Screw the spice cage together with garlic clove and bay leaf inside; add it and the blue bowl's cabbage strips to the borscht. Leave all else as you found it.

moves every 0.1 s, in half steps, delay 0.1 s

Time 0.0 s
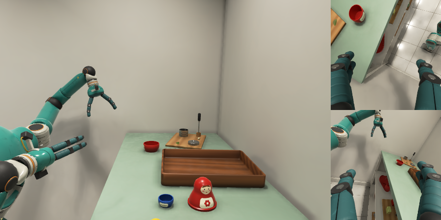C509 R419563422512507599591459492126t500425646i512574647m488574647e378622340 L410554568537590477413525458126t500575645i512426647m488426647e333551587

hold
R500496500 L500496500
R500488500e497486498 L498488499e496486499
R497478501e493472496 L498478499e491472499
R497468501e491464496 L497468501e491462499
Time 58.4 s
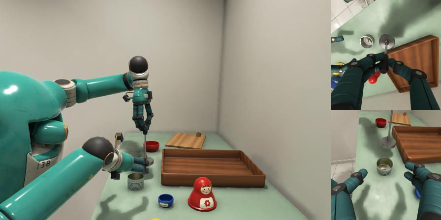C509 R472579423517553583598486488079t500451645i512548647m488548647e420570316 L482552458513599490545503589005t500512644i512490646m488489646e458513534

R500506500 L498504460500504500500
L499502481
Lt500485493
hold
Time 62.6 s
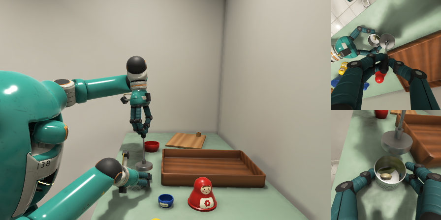C509 R474597439517553583598486488055t500471645i512548647m488538647e423581329 L482553453513599489547503588005t500512644i512490646m488489646e461514530

L492500470499500502500e512490475
L489500459498500503500e517492466
L486502455500500504500
L487504458
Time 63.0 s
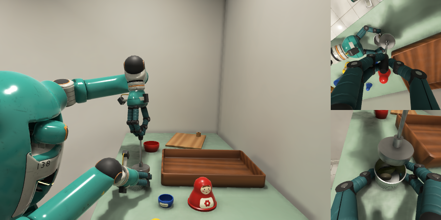C509 R474597439517553583598486488054t500471645i512548647m488538647e423581329 L480553445511599489547505588005t500512644i512490646m488489646e463513525

L492508470499500502500
L495512484
L498510492
L499506497
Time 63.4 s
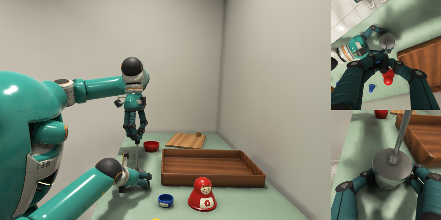C509 R474597439517553583598486488054t500471645i512548647m488538647e423581329 L478555440510599489546505588005t500512644i512490646m488489646e466514519

L500504500
hold
hold
hold
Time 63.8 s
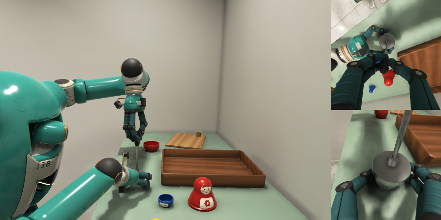C509 R474597439517553583598486488054t500471645i512548647m488538647e423581329 L478556439510599489546506588005t500512644i512490646m488489646e467514518

hold
L500502500
hold
L500502500
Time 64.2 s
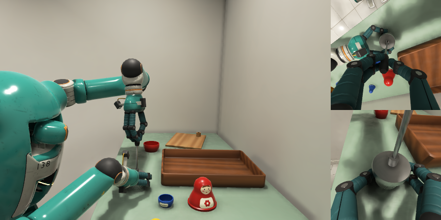C509 R474597439517553583598486488054t500471645i512548647m488538647e423581329 L478556439510599489546506588005t500512644i512490646m488489646e466514519

L500502500500506500500
L500502500500518500500
L500502500500528500500
L502502501500534500500
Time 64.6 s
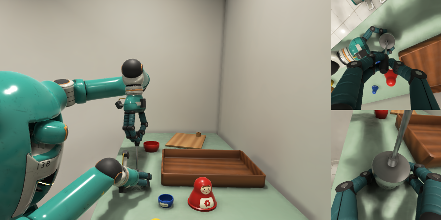C509 R474597439517553583598486488054t500471645i512548647m488538647e423581329 L478556439509599488554506584005t500512644i512490646m488489646e466515519

L502502501500538500500
L500502500500538500500
L501502498500538500500
L503502499500540500500
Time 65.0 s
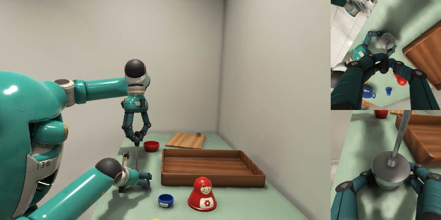C509 R474597439517553583598486488054t500471645i512548647m488538647e423581329 L478556439505599486575506566005t500512644i512490646m488489646e466516519

L503502499500530500500
L500502500500514500500
hold
hold
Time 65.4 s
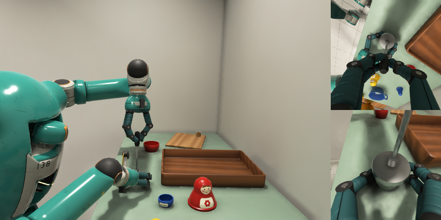C509 R474597439517553583598486488054t500471645i512548647m488538647e423581329 L478556439502599485586506551005t500512644i512490646m488489646e467517519

L500502500500518500500
L503502499500542500500
L503502499500570500500
L504502497500592500500
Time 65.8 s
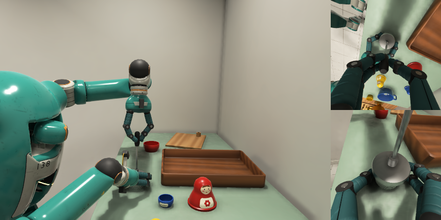C509 R474597439517553583598486488054t500471645i512548647m488538647e423581329 L479556439499599485595506531005t500512644i512490646m488489646e467518519

L502502497500602500500
L502502497501604498500e509502473
L500502496501606498500e508484474
L500502496500606500500e506472478
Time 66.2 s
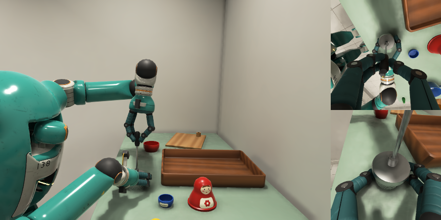C509 R474597439517553583598486488054t500471645i512548647m488538647e423581329 L479556439489599490590505457005t500512644i512490646m488489646e468520515

L500502496500606500500e506470473
L499502497501606498500e504468472
L497502496501604498500e501462473
L497502496500604500500e501466473
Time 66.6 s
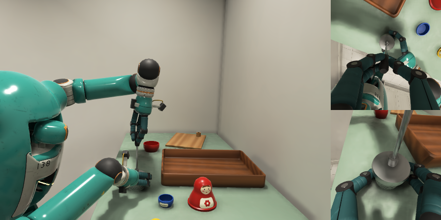C509 R474597439517553583598486488054t500471645i512548647m488539647e423581329 L478556438485599501532506405005t500512644i512490646m488489646e469514509

L497502498500606500500e501472478
L497502501500606500500e499470481
L497502501500604500500e497474485
L496502500500604500500e498484487
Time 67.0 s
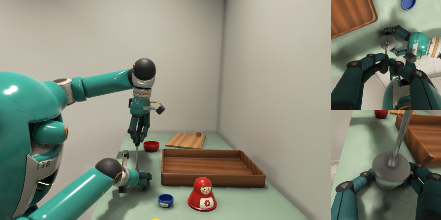C509 R474597439517553583598486488054t500472645i512548647m488539647e423581329 L478556438490599511455506411005t500512644i512490646m488489646e469507504

L496502500500606500500e496480495
L496502503500604500500
L496502503500604500500e499498506
L498502503500606500500
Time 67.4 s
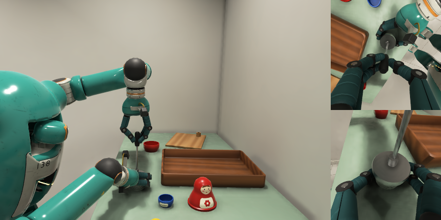C509 R474597439517553583598486488054t500472645i512548647m488539647e423581329 L477556438502599515403506478005t500512644i512490646m488489646e469503503

L498502503500606500500
L498502503500604500500
L500502504499604502500e496510528
L500502504499604502500
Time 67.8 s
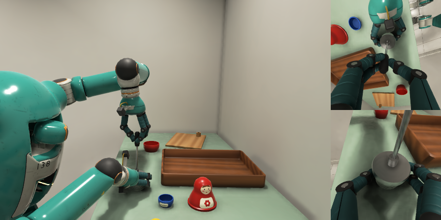C509 R474597439517553583598486488054t500472645i512548647m488539647e423581329 L477556439512599509416505555005t500512644i512490646m488489646e468505508

L501502503498604499500
L501502503498598499500
L501502503500560500500
L502502501500522500500
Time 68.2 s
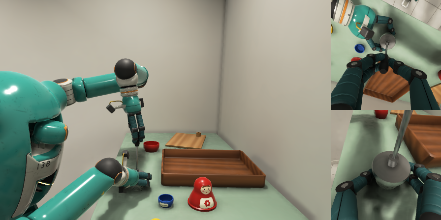C509 R474597439517553583598486488054t500472645i512548647m488539647e423581329 L477556439515599500464506593005t500512644i512490646m488489646e468508513

hold
L500502500
L500500500500500500500
hold
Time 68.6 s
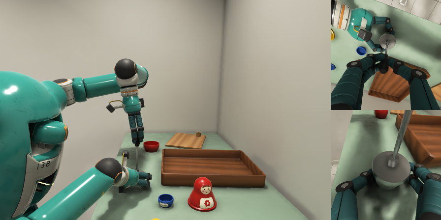C509 R474597439517553583598486488054t500472645i512548647m488539647e423581329 L477556439515599499469506595005t500512644i512490646m488489646e467508513

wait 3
L500500500
hold
hold
Lt500487494
L500502500499498502500t500493497i500505498m500507497
L500502500499494502500t500501500i500499500m500499500
L500502500498486503500t500501500i500498500m500498500
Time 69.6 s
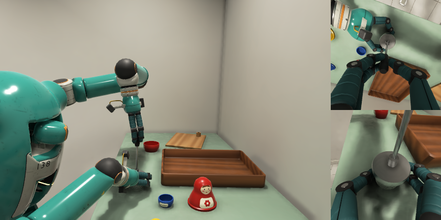C509 R474597439517553583598486488054t500472645i512548647m488539647e423581329 L477556439515599499468506595006t500512644i512490646m488489646e467509513

L500502500496474503500t500503500i500497500m500497500
L500502500494454503500t500504500i500496500m500497500
L500502500492434502500t500507500i500492500m500494500
L498500499491414504500t500507501i500492501m500493501
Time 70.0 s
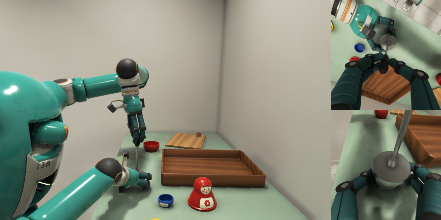C509 R474597439517553583598486488054t500472645i512548647m488539647e423581329 L477557439513599499449508586012t500515644i512487646m488485646e467509513

L498500499489402503500t500504501m500495501
L499500497489396503500t500502501e497486501
L499498497489394503500i500499500
L501498498489394503500
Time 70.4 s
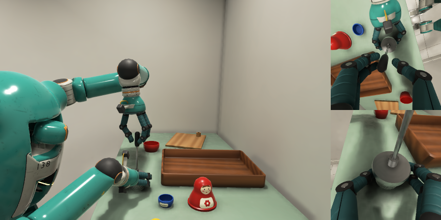C509 R474597439517553583598486488054t500472645i512548647m488539647e423581329 L477557439511599500406510531025t500521645i512479647m488479647e467507513

L501500498489394503500
L501500498490394501500
L501500498492396502500
L501500498492396502500e497486496
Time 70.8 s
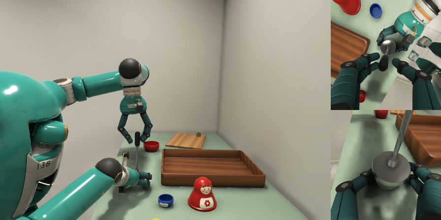C509 R474597439517553583598486488054t500472645i512548647m488539647e423581329 L477556438509600499412508453025t500522646i512479646m488479647e467506512

L503498499492394502500
L503498499492392502500
L503500499492394502500
L502500501494394503500e496484500
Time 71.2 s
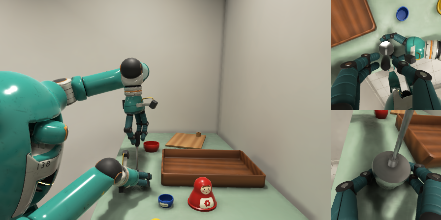C509 R474597439517553583598486488054t500472645i512548647m488539647e423581329 L478556438507600500483501402025t500522646i512479646m488479647e466503512

L502498501494394503500
L502498501495394502500
L503500502495394502500
L503500502495394502500
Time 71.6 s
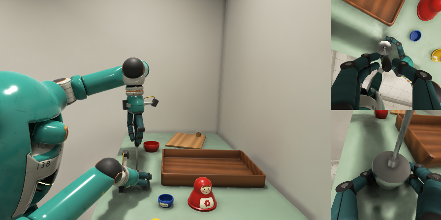C509 R474597439517553583598486488054t500472645i512548647m488539647e423581329 L478556438505600500550497413025t500522646i512479646m488479647e466500512

L502500501496394503500e495484502
L501500503496394503500
L501498503496394503500
L501500503496394503500
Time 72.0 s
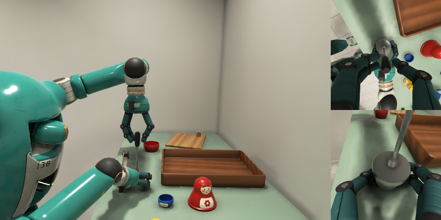C509 R474597439517553583598486488054t500472645i512548647m488539647e423581329 L478556439504600500597496476025t500522646i512479646m488479647e465497512

L501500503498394503500e494482499
L499500502498394503500
L499498502499392502500
L498498503499394502500
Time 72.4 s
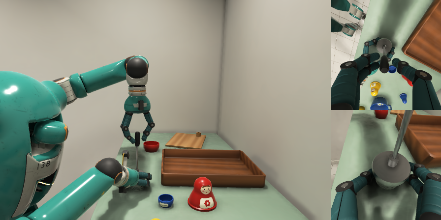C509 R474597439517553583598486488054t500472645i512548647m488539647e423581329 L478556439502600500585499553025t500522646i512479646m488479647e463494512

L498500503499402502500
L499500502499438502500
hold
hold
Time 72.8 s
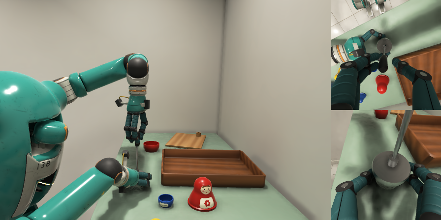C509 R474597439517553583598486488054t500472645i512548647m488539647e423581329 L478556440500600499533500594025t500522646i512479646m488479647e462492512

hold
L501502498t500495500i500505500m500506500
L500500496502502501500
L500500496502504501500t500495500m500506500
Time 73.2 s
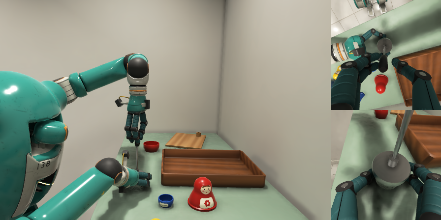C509 R474597439517553583598486488054t500472645i512548647m488539647e423581329 L478556439500600500533500594021t500520646i512481647m488481647e462492512

L501500498500506500500t500495500i500505500m500506499
L502500501498510499500t500495500i500505500m500506500
L500500500500518500500t500495500i500505500
L500500500500534500500t500499500i500501500m500501500e500498496
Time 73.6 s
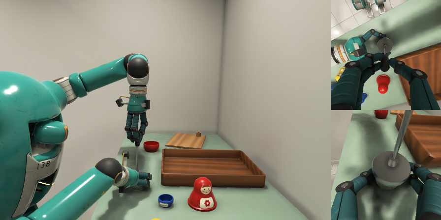C509 R474597439517553583598486488054t500472645i512548647m488539647e423581329 L478556439500600500539500592010t500514646i512486647m488487647e463492512

L501500498500552500500t500490495i500506497m500507496
L501500498500576500500t500482491i500513494m500514493
L501500498500596500500t500481490i500515493m500514493
L501500498500604500500t500484492i500513495m500512495
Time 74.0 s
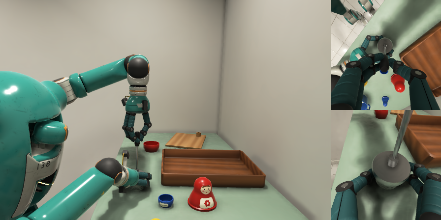C509 R474597439517553583598486488054t500472645i512548647m488539647e423581329 L479556439500600500583500556005t500512645i512488646m488490646e464494511

L501500498500606500500t500481491i500515494m500515494
L499498497500608500500t500480489i500516493m500516493
L500498496500608500500e504512500
L499500497500608500500t500480490
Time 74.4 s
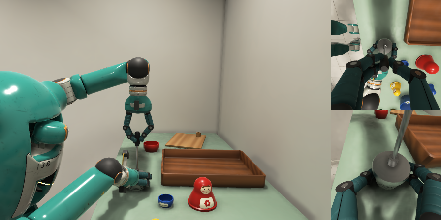C509 R474597439517553583598486488054t500472645i512548647m488539647e423581329 L479556438500600500599500489005t500511645i512488646m488490646e465498511

L499500497500606500500
L498500499500606500500
L498498499500608500500
L498498499500608500500e503510499
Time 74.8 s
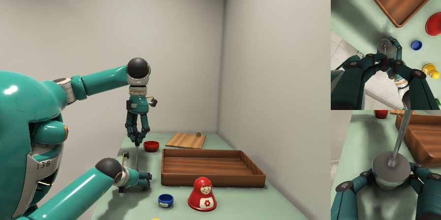C509 R474597439517553583598486488054t500472645i512548647m488539647e423581329 L478556438500600500553500415005t500511645i512488646m488490646e467502511

L498498499500608500500t500482491i500515494m500515494
L497498498500606500500
L498500499500606500500
L497498501500606500500
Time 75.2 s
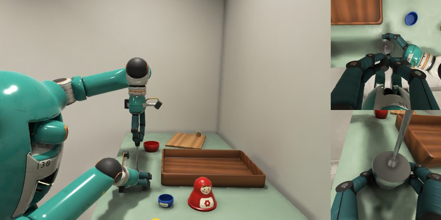C509 R474597439517553583598486488054t500472645i512548647m488539647e423581329 L478556438500600500485500401005t500511645i512488646m488490646e467504511

L497500501499608502500i500514494m500514494e502510505
L499500502500608500500t500483492m500513494
L499498502500606500500
L499498502500606500500t500484492i500513494
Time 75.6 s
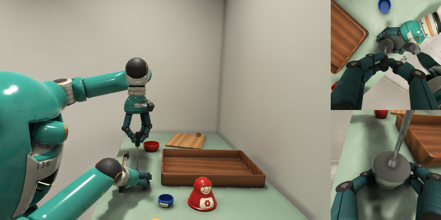C509 R474597439517553583598486488054t500472645i512548647m488539647e423581329 L477556438500600500413500451005t500511645i512488646m488490646e468508511

L499500502500606500500
L499500502500608500500m500512494
L501500503499608502500e501508503
L501498503500606500500
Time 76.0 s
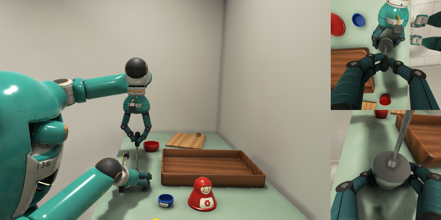C509 R474597439517553583598486488054t500472645i512548647m488539647e423581329 L477556439500600500404500529005t500511645i512488646m488490646e469511511

L502498501500606500500
L502498501500606500500
L502500501500600500500
L500500500500562500500
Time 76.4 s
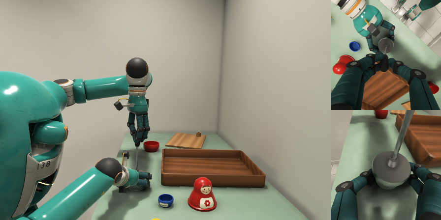C509 R474597439517553583598486488054t500472645i512548647m488539647e423581329 L478556439500600500445500583005t500511645i512488646m488490646e469514511

L500498500500522500500t500486493i500512495m500511495
Lt500489495i500509496m500509496
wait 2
Lt500488495i500510496
Lt500494497i500505498m500505498
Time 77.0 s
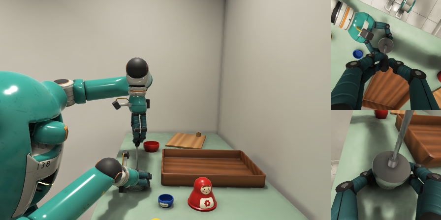C509 R474597439517553583598486488054t500472645i512548647m488539647e423581329 L478556439500600500461500592006t500512645i512488646m488490646e469515511

L500498500500498500500t500501500i500501500m500501500
L500498500500492500500t500502500i500498500m500499500
L500500500500482500500t500502500i500497500m500497500
L498500499500464500500t500503500i500496500m500496500
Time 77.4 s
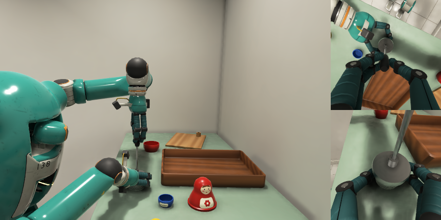C509 R474597439517553583598486488054t500472645i512548647m488539647e423581329 L478556439500600500459500591009t500514645i512487646m488489647e469515511

L498500499500444500500t500507500i500492500m500492500
L498500499500422500500e496484503
L498500499500406500500t500505500i500496500m500494500
L498500499500398500500
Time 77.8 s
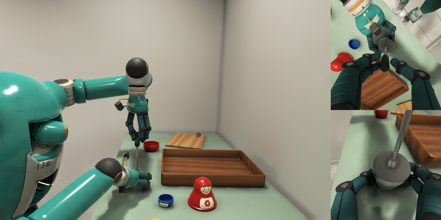C509 R474597439517553583598486488054t500472645i512548647m488539647e423580329 L478556439500600500420500560023t500520645i512480646m488481646e469512511

L499502497500396500500
L499500497500394500500
L499500497500394500500
L501498498500394500500e496480503
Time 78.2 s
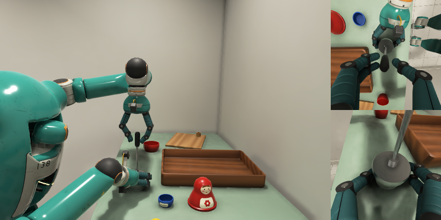C509 R474597439517553583598486488054t500472645i512548647m488539647e423581329 L477556438500600500400500495025t500522645i512479646m488479646e468510511

L501500498500394500500
L501500498500394500500
L503500499500392500500
L503498499501394498500
